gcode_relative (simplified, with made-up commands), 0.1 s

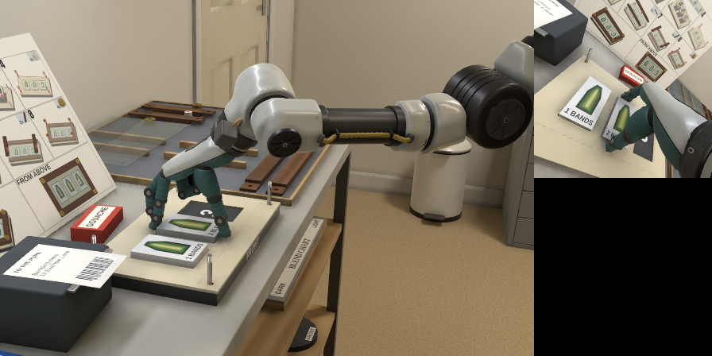R 626 -387 37, 1 0 -100, 77 -64 1, 93, tips 14 -10 124, 23 96 127, 6 99 125, -10 42 56, -22 41 51. Base. Camera 875 440 434, -38 -85 -35, -92 40 3

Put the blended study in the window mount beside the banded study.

G91 G1 X0.0 Y0.0 Z0.0 A0.0 B0.0 C0.0 S92.8
